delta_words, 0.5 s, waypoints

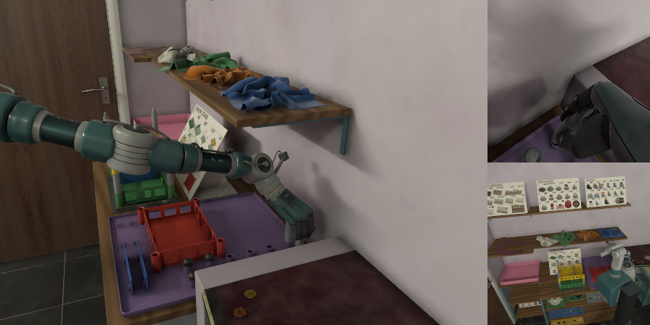R 166 573 904, 19 95 26, 79 1 -62, 16, tips 15 31 125, 21 60 125, 4 63 126, -13 55 121, -28 56 110. Base. Camera 679, 0 38 92, 100 -1 0

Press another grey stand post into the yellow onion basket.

R left 1 up 23 tipaway 0 close 15t501513496i499493498m500494497r500500500l500501500 B500500500
